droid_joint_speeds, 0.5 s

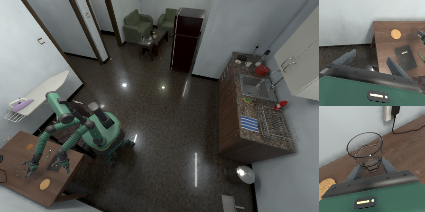R joints 5 57 21 70 -95 12 82, 819 -124 823, 81 5 -58, 7 -100 0, 62. L joints 5 -18 -3 119 -1 49 1, 438 249 1028, 49 7 -87, 13 -99 0, 110. Torso joints 475. Base. Camera -98 1046 2339, -42 -38 -82, -68 74 0

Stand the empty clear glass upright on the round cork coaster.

[-0.27, -0.05, 0.07, 0.11, -0.18, 0.11, 0.20, 0.49, 0.00, 0.00, 0.00, 0.00, 0.00, 0.00, 0.00, 0.00, -0.001, 0.000, 0.000, 0.000]
